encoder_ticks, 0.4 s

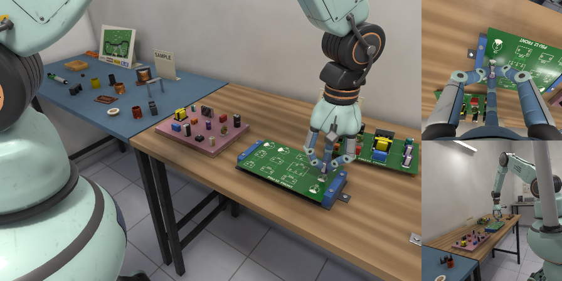R joints 22 41 96 4 37 -112, 470 -199 75, -2 0 -100, 6 100 0, 9, tips 0 -12 146, 11 6 146, -11 6 146. Torso joints 275. Base. Camera -7 -439 467, 49 67 -55, 78 -62 -6
2296,2512,3137,2099,2471,778,9,0,-12,146,11,6,146,-11,6,146,275,0,0,2048

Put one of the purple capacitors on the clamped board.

2301,2518,3136,2120,2469,749,28,0,15,129,-22,-13,116,24,-12,115,275,0,0,2048
